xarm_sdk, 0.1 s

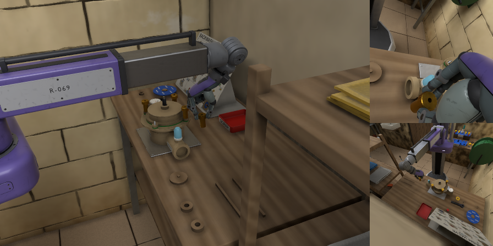R 661 -65 186, 6 -7 -100, -66 75 -9, 19, tips 15 29 122, 23 64 123, 6 64 123, -8 29 64, -17 31 57. Base. Camera 92 -837 694, 48 73 -49, 83 -56 -4
arm.set_servo_cartesian([660.9, -64.9, 185.8, -174.9, 0.0, -138.6])
arm.set_gripper_position(176)
arm.move_thumb(14.7, 29.4, 121.6)
arm.move_index(23.4, 63.9, 123.0)
arm.move_middle(6.3, 63.6, 122.7)
arm.move_ring(-7.5, 28.9, 64.0)
arm.move_little(-16.8, 31.2, 56.7)
base.move(0.0, 0.0, 0.0)

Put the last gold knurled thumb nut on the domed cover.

arm.set_servo_cartesian([659.5, -63.5, 187.2, -174.8, 0.0, -138.6])
arm.set_gripper_position(42)
arm.move_thumb(16.3, 45.7, 116.4)
arm.move_index(22.0, 54.7, 120.9)
arm.move_middle(6.0, 55.2, 119.5)
arm.move_ring(-7.8, 29.2, 62.6)
arm.move_little(-16.3, 31.2, 57.5)
base.move(-13.7, 26.5, 0.0)
